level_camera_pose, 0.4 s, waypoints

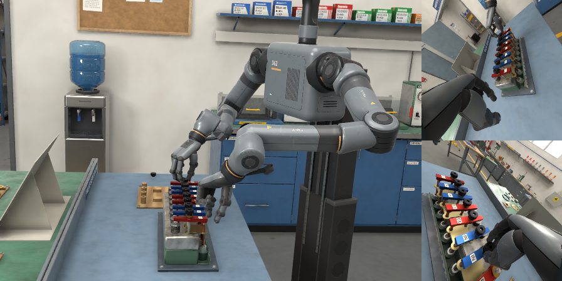R -64 540 1690, 0 100 0, -77 0 -64, 17, tips 17 30 123, 25 64 124, 6 63 124, -13 41 61. L 30 502 1263, -13 98 -11, 66 0 -75, 13, tips 16 -26 123, 25 -67 125, 6 -43 74, -13 -40 67. Base. Camera 719, 1 23 97, 100 -5 0
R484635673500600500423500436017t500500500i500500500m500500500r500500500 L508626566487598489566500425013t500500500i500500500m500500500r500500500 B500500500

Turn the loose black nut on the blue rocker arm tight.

R484635672500600501401500511003t502509498i500495499m500496498r500501497
